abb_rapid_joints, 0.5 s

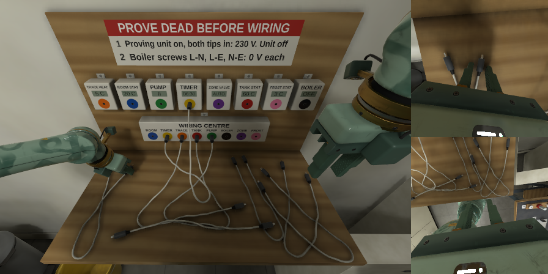R joints 135 55 -99 133 -101 109 -143, 344 -206 366, 14 2 -99, 8 -100 -1, 32. L joints 88 56 -100 99 86 -61 47, 553 277 116, 38 -15 -91, -34 -94 1, 28. Torso joints 345. Base. Head 0 39. Camera 149 0 592, 78 0 -63, 0 -100 0
T_ROB_R: MoveAbsJ [134.9,55.4,-99.1,132.7,-101.3,108.7,-143.4], vmax, fine, tool0;
T_ROB_R: g_MoveTo 32.3;
T_ROB_L: MoveAbsJ [88.0,55.7,-100.1,99.4,86.2,-61.0,47.5], vmax, fine, tool0;
T_ROB_L: g_MoveTo 27.6;
Set_torso [344.7];
Set_base [0.0,0.0,0.0];
Set_head [-0.1,39.0];

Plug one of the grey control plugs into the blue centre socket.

T_ROB_R: MoveAbsJ [134.9,55.5,-99.1,132.7,-101.4,108.7,-143.5], vmax, fine, tool0;
T_ROB_L: MoveAbsJ [87.7,55.3,-100.2,99.2,85.6,-60.7,47.8], vmax, fine, tool0;
T_ROB_L: g_MoveTo 0.0;
Set_head [0.1,39.0];
